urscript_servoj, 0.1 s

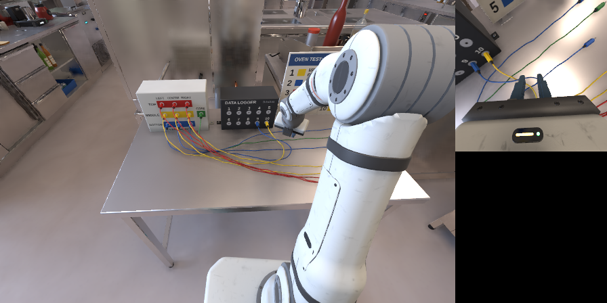R joints 3 16 116 -31 22 50, 613 -71 89, 47 -22 -86, -44 -90 -1, 24. Torso joints 438. Base. Head 3 46. Camera 4 154 591, 70 4 -72, 5 -100 0
servoj([0.0507, 0.2869, 2.0177, -0.5420, 0.3808, 0.8707])
rq_move(198)
set_torso([0.438])
set_base([0.000, 0.000, 0.0000])
set_head([0.0535, 0.7982])

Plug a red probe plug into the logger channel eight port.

servoj([0.0895, 0.2495, 2.0600, -0.6448, 0.4296, 1.0752])
set_base([0.000, 0.000, 0.0001])
